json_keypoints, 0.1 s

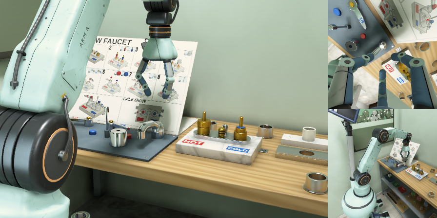R 510 114 137, -1 -1 -100, 52 -85 0, 45, tips 0 -30 146, 27 16 146, -26 16 146. Base. Camera -411 -476 387, 82 51 -26, 53 -85 1
{"arm": {"points": [511.3, 115.2, 257.3, 493.3, 141.9, 137.2, 527.4, 86.2, 137.4], "thumb": [0.0, -30.2, 146.5], "index": [26.9, 15.5, 146.2], "middle": [-26.3, 15.6, 146.4]}, "base": [0.0, 0.0, 0.000]}

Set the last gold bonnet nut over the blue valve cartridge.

{"arm": {"points": [499.0, 154.0, 257.3, 471.4, 171.7, 137.4, 525.5, 135.8, 137.2], "thumb": [0.0, -30.6, 146.0], "index": [26.1, 15.4, 145.9], "middle": [-26.2, 15.4, 146.4]}, "base": [-0.1, 0.0, 0.000]}
